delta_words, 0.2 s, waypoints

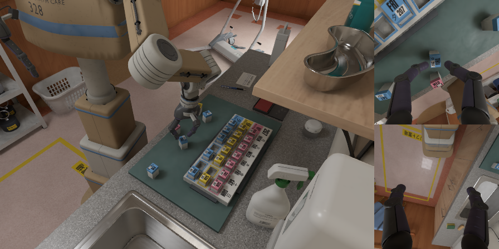R -492 366 601, 0 100 0, 94 0 -35, 126, tips 0 -74 146, 0 74 147. L -9 650 605, -13 99 -5, -90 -14 -40, 32, tips 0 24 146, 0 -24 146. Base. Camera 1640, 1 70 71, 100 -1 0

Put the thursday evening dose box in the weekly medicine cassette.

R right 0 tipaway 0 L right 1 down 21 tipaway 0 close 8t500497500i500503500 B500500500
